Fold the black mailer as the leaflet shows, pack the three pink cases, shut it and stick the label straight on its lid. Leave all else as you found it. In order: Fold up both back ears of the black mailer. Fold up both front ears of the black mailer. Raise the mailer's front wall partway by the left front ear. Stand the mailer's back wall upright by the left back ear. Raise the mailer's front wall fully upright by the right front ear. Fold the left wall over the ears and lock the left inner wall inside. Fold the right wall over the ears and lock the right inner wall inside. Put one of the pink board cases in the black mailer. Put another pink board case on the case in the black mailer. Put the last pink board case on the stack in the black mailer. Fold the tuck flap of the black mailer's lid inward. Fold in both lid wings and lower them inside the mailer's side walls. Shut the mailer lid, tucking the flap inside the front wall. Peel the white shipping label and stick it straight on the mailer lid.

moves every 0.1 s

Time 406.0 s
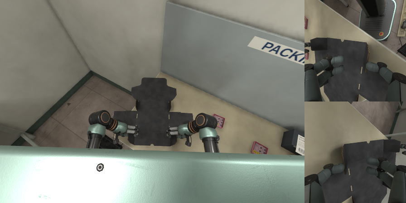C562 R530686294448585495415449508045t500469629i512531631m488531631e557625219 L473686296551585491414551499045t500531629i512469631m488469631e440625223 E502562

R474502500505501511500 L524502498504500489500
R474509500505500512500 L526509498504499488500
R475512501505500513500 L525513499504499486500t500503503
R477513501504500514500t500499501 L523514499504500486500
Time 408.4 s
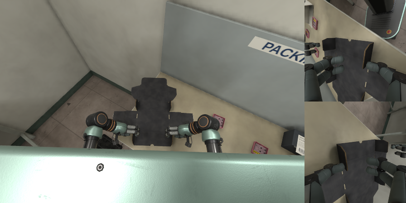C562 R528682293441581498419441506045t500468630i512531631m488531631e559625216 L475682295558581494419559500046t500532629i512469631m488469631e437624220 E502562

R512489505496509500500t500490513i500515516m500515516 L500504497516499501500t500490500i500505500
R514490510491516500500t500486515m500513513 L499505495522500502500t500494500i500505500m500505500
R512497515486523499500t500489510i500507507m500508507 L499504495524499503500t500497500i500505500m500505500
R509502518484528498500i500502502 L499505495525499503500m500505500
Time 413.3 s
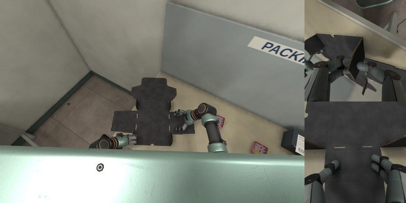C562 R542701321451587507503494600078t500452645i512547647m488547647e567627241 L474694295554576536416547527002t500512629i512492630m488492630e440617202 E502562

L504498509489500500500
L503498511487500501500t500487492
L503498512486500501500
Rm500501501 L502499513486500501500
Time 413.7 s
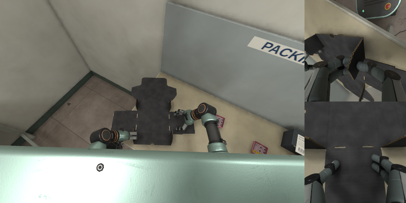C562 R542701321451587507503494600078t500453645i512547647m488548646e567627242 L474693298552583522415549517002t500512628i512492630m488492630e442620210 E502562

L502500513486500501500
Rt500502501 L502500514485500501500
Rm500500501 L503500514485500500500
L503501514486500500500
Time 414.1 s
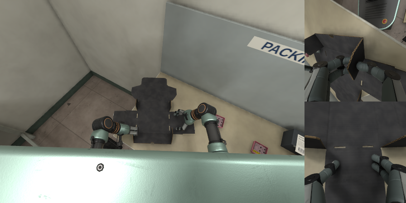C562 R542701321451587507503494600078t500452645i512547647m488548646e567627242 L475692301551586504414551506002t500511628i512492630m488492630e442624221 E502562

L502502514486501501500
Rm500500501 L502503514485501501500
Rt500502501 L503503514486500501500t500488495m500511494
L503504515489500501500
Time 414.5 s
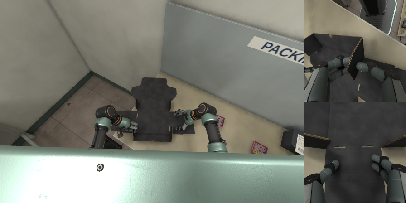C562 R542701321451587507503494600078t500452645i512547647m488547647e567627242 L475692304549586486413549496002t500511627i512492630m488492630e443627234 E502562

Rt500502501m500500501 L502506516492500500500
Rm500500501 L502507516493500500500
Rt500502501 L502508515493501501500t500490496i500512493m500512493
L503509514493501501500
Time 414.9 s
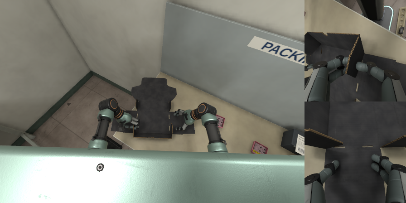C562 R542701321451587507503494600078t500452646i512547647m488547647e567627242 L475693309547585477412546492001t500510627i512491630m488492631e444627245 E502562

L503510513493500500500
L502511513493500500500
L502512512493500500500m500513491
L502512510493500501500
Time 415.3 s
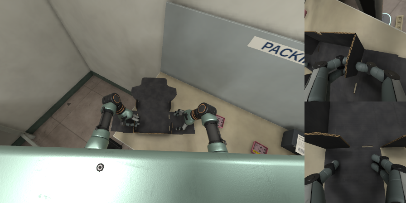C562 R542700321451587507503494600078t500451646i512547647m488547647e567627242 L475697313546583467411544487001t500510626i512491630m488492631e445626256 E502562

Rt500503501 L502512509494500501500
L502513508496500500500t500492498i500513492m500513490
L502513507498500500500
hold
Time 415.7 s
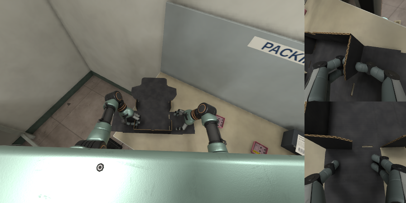C562 R542701321451587507503494600078t500451646i512547647m488547647e567627242 L475700315545581462411542485000t500509625i512491630m488492631e445624264 E502562

Lt500490496i500512494m500511492
Rt500503500 L501499499502499499500
L501493495505499499500
Rt500504500 L501489490508499499500
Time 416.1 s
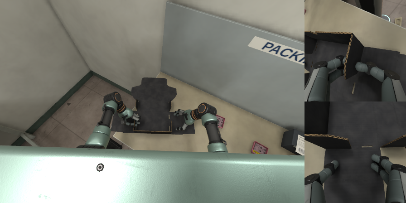C562 R542700321451587507503494600079t500450645i512547647m488546646e567627241 L475698314545583467411544487000t500509626i512492631m488492631e445625259 E502562

Rm500502501 L502488487510499498500
Rt500505501m500503501 L502490485510500498500
Rt500505501 L501492485509500498500
Rt500505501 L502496491
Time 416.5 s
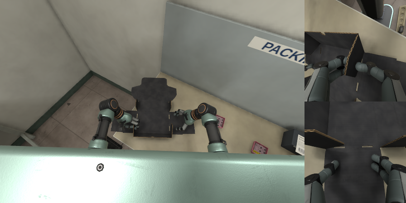C562 R542701321451587507503494600078t500451645i512547647m488547646e567627241 L475694308547586479412547493000t500509626i512492632m488491630e444627244 E502562

L502499497501499499500i500512490m500512494
Rt500505501
hold
Lt500493497i500509493m500508496
L502499500t500498499i500503498m500503499
Lt500501500i500499500m500499500
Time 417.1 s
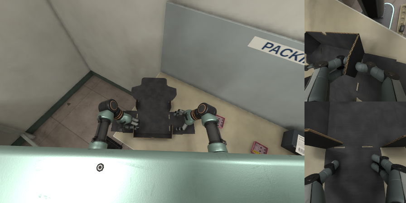C562 R542701321451587507503494600078t500451645i512547647m488547646e567627241 L475694308547586480412547493001t500509626i512492633m488491631e444627242 E502562

Rm500503501 L502499500t500502500i500498500m500498500
Lt500503500i500496499m500497499
L501499502t500505500i500494499m500495499
Rt500505501 L500495502t500512502i500487499m500489500
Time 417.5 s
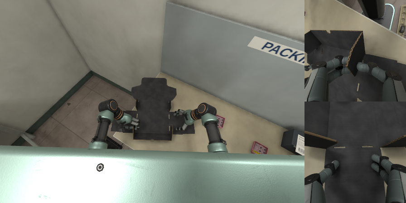C562 R542701321451587507503494600078t500452645i512547647m488547646e566627241 L475693308548585480412547493007t500513626i512488632m488488630e444627242 E502562

L497482502t500509503i500489499
L494471504
L494472513501501501500t500503501i500497499
L497480525502501501500t500502501
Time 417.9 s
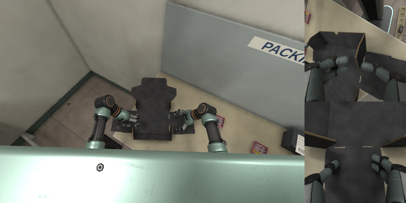C562 R542701321451587507503494600078t500452646i512547647m488547647e567627242 L473683310547586481412547494026t500522629i512478631m488479631e443628243 E502562

Rt500505501m500502501 L499488539504500502500
L501496548505500502500
L502498553505501503500
L502499552505501503500
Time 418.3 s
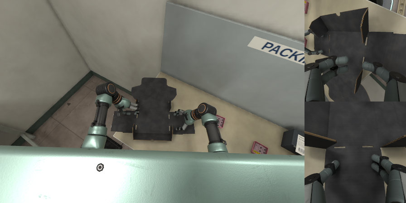C562 R542700321451587507503494600078t500452646i512547647m488547647e567627241 L473680329545588486411545497028t500523629i512478630m488478631e444626259 E502562

L502501549506500502500
L504505544505500502500
L507513535503500502500
Rt500505500 L509520526
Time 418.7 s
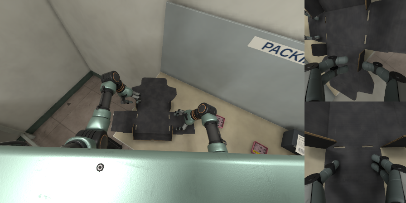C562 R542700321451587507503494600078t500452646i512547647m488547647e567627241 L475682348542590491409542500028t500523629i512478630m488478631e446621275 E502562

L506522513
L502521504
L500520500
L499518500
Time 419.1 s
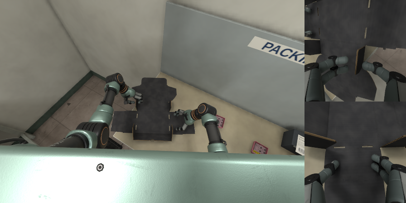C562 R542701321451587507503494600078t500452645i512547647m488547647e566627241 L476692351542590492409542500028t500523629i512478630m488478631e447618280 E502562

Rt500506501 L500511501
hold
hold
hold
hold
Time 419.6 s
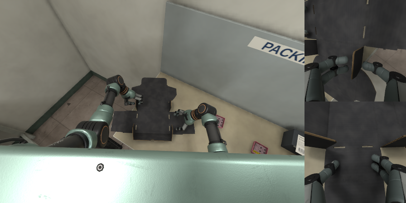C562 R542700321451587507503494600078t500452645i512547647m488547647e566627241 L476694351542590492409542501028t500523629i512478630m488478631e447618280 E502562

hold
hold
L500501501
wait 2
Lt500498500i500501500m500501500
Lt500494500i500505500m500505500
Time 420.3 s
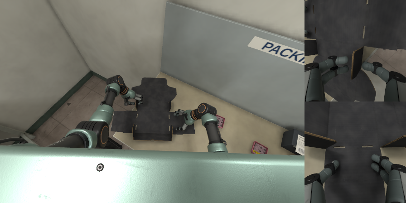C562 R542700321451587507503494600078t500452645i512547647m488547647e566627241 L476694351542590492409542501027t500522629i512478630m488479631e447618280 E502562

hold
Rm500503500 Li500505500m500505500
Rt500507500 Lt500498500i500505500m500505500
Lt500498500i500505500m500505500
